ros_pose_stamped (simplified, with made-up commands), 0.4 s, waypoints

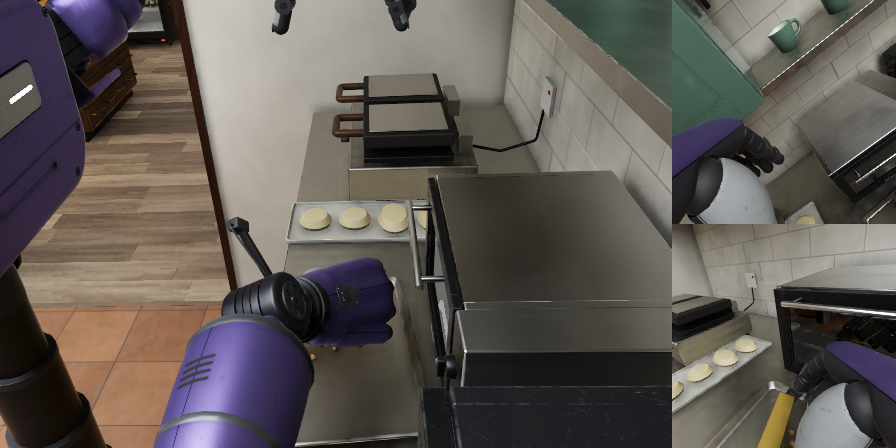R 565 104 87, -24 61 -75, 93 37 0, 71, tips 26 15 218, 26 147 219, 11 79 109, -18 75 98, -39 73 89. L 593 300 532, 0 0 -100, -100 0 0, 168, tips 26 19 216, 37 -182 218, 7 -183 219, -22 -184 213, -49 -181 180. Camera 638 -681 774, -6 83 -55, 100 4 -5
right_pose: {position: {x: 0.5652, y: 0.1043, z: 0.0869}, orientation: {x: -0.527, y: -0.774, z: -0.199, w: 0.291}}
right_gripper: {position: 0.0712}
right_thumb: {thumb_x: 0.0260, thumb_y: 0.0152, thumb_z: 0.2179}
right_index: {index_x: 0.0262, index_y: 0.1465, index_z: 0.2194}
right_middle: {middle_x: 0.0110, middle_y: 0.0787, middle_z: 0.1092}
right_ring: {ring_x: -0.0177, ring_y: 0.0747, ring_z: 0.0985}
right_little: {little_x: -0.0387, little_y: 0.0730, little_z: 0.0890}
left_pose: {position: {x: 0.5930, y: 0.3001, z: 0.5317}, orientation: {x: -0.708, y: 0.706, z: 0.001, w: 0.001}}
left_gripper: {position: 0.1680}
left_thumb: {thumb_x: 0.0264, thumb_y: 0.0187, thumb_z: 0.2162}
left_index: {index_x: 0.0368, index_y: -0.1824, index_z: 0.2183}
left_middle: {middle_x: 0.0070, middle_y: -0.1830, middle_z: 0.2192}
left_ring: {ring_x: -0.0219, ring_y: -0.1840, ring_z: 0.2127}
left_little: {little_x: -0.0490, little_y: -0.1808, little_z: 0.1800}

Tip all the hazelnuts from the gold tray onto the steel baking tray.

right_pose: {position: {x: 0.5709, y: 0.0944, z: 0.0827}, orientation: {x: -0.511, y: -0.709, z: -0.286, w: 0.393}}
right_gripper: {position: 0.0562}
right_thumb: {thumb_x: 0.0271, thumb_y: 0.0248, thumb_z: 0.2178}
right_index: {index_x: 0.0273, index_y: 0.1370, index_z: 0.2193}
right_middle: {middle_x: 0.0110, middle_y: 0.0788, middle_z: 0.1091}
right_ring: {ring_x: -0.0181, ring_y: 0.0751, ring_z: 0.0983}
right_little: {little_x: -0.0376, little_y: 0.0723, little_z: 0.0894}
left_pose: {position: {x: 0.5928, y: 0.3001, z: 0.5317}, orientation: {x: -0.708, y: 0.706, z: 0.002, w: 0.002}}
